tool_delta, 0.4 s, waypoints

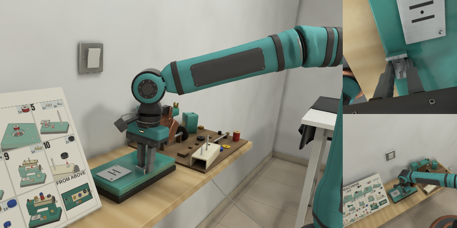R -45 353 723, 0 100 0, -82 0 57, 20. Base. Camera 405, 2 27 96, 100 -7 0

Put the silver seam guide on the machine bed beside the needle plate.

R500500500500500500515 B500500500
